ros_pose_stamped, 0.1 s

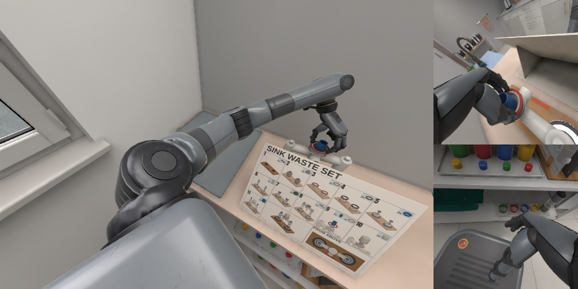R 190 -65 478, -37 37 -85, 90 -9 -43, 96, tips 17 -13 122, 29 106 123, 6 107 125, -18 107 121. L 677 144 1046, -2 -1 -100, -2 100 -1, 51, tips 17 -12 123, 26 -78 125, 6 -82 125, -14 -42 56. Base. Head 54 46. Camera 98 65 1465, 41 56 -72, 81 -59 0
right_pose: {position: {x: 0.1902, y: -0.0649, z: 0.4779}, orientation: {x: -0.737, y: -0.618, z: 0.023, w: 0.272}}
right_gripper: {position: 0.0960}
right_thumb: {thumb_x: 0.0169, thumb_y: -0.0127, thumb_z: 0.1219}
right_index: {index_x: 0.0291, index_y: 0.1060, index_z: 0.1235}
right_middle: {middle_x: 0.0056, middle_y: 0.1071, middle_z: 0.1246}
right_ring: {ring_x: -0.0180, ring_y: 0.1069, ring_z: 0.1211}
left_pose: {position: {x: 0.6775, y: 0.1436, z: 1.0457}, orientation: {x: 0.010, y: -1.000, z: 0.006, w: 0.011}}
left_gripper: {position: 0.0514}
left_thumb: {thumb_x: 0.0166, thumb_y: -0.0125, thumb_z: 0.1235}
left_index: {index_x: 0.0264, index_y: -0.0785, index_z: 0.1247}
left_middle: {middle_x: 0.0056, middle_y: -0.0824, middle_z: 0.1249}
left_ring: {ring_x: -0.0135, ring_y: -0.0423, ring_z: 0.0564}
base: {forward: 0.0000, left: 0.0000, turn_left: 0.000}
head: {pan: 0.943, tilt: 0.800}

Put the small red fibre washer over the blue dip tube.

right_pose: {position: {x: 0.1901, y: -0.0648, z: 0.4780}, orientation: {x: -0.737, y: -0.618, z: 0.023, w: 0.272}}
right_thumb: {thumb_x: 0.0168, thumb_y: -0.0127, thumb_z: 0.1219}
right_index: {index_x: 0.0291, index_y: 0.1059, index_z: 0.1235}
right_middle: {middle_x: 0.0056, middle_y: 0.1070, middle_z: 0.1246}
right_ring: {ring_x: -0.0180, ring_y: 0.1068, ring_z: 0.1211}
left_pose: {position: {x: 0.6770, y: 0.1428, z: 1.0415}, orientation: {x: 0.010, y: -1.000, z: 0.006, w: 0.011}}
left_gripper: {position: 0.0365}
left_thumb: {thumb_x: 0.0174, thumb_y: -0.0212, thumb_z: 0.1226}
left_index: {index_x: 0.0264, index_y: -0.0765, index_z: 0.1246}
left_middle: {middle_x: 0.0056, middle_y: -0.0758, middle_z: 0.1237}
left_ring: {ring_x: -0.0134, ring_y: -0.0423, ring_z: 0.0564}
head: {pan: 0.940, tilt: 0.799}
